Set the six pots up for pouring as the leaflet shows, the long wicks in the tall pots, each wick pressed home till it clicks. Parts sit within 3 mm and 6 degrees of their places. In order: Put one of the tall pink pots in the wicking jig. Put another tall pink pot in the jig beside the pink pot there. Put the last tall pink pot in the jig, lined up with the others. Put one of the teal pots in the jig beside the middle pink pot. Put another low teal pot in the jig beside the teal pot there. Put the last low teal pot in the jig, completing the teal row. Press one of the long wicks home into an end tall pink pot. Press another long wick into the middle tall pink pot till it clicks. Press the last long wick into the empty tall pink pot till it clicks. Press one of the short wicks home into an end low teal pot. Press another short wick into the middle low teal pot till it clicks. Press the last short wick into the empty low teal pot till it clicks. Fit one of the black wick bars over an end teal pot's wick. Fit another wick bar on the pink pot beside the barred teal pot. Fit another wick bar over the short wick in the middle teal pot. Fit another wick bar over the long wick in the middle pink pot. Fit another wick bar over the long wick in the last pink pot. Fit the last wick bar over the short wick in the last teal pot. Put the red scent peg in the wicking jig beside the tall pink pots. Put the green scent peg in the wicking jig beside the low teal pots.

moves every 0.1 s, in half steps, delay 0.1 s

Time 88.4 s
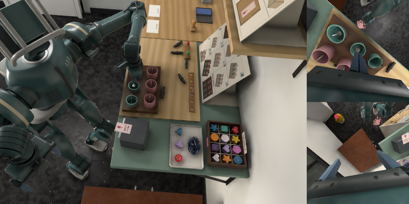C558 R426682298500600500548500588110e352644300 L484734426500600499464501593001e486689501

hold
hold
hold
L500512500
L500524500
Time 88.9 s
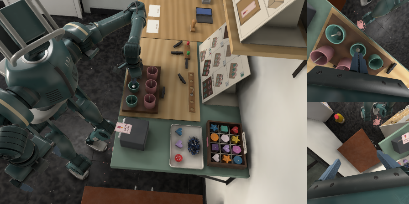C558 R426682298500600500548500588110e352644300 L485735426501600499464501593001e486690501

L498526501
L498522501
L500520500
L502516499
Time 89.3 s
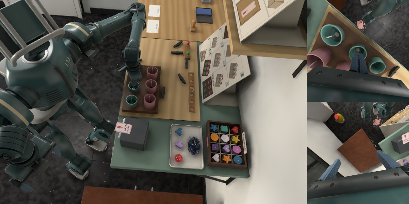C558 R426682298500600500548500588110e352644300 L484741426500600499464501593001e486692501

L500516500
L501520502
L501520502
hold
